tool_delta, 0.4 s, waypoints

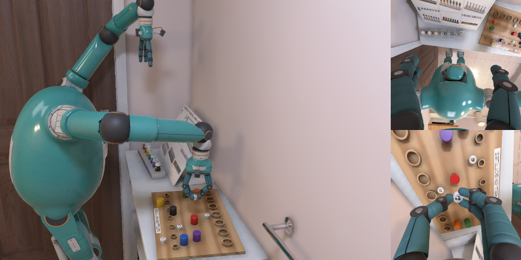R 18 605 1095, -6 100 0, -100 -6 4, 7, tips 0 -12 145, 12 13 146, -12 12 146. L -203 195 1502, 0 100 0, 33 0 -94, 126, tips 0 75 145, 12 -74 147, -12 -74 147. Base. Camera 723, 1 32 95, 100 -3 0

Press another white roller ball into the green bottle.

R388553501500500490493t500516493i500488495m500486494 L501500500 B500500500
